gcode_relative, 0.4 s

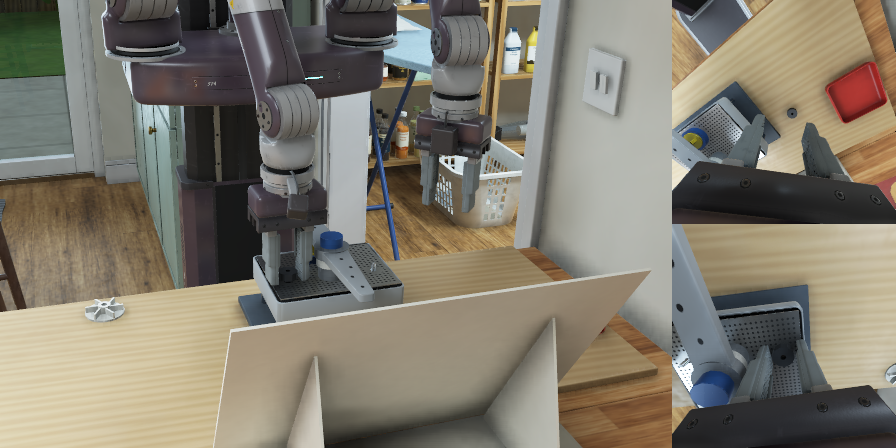R 495 -59 992, -1 -1 -100, 8 -100 1, 32. L 472 185 1064, 1 0 -100, 70 72 1, 48. Base. Camera 1502 -314 1519, -87 28 -40, 30 95 2

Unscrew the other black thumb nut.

T1 G91 G1 X0.1 Y0.4 Z0.1 A-0.1 B0.1 C-22.8 S32.1
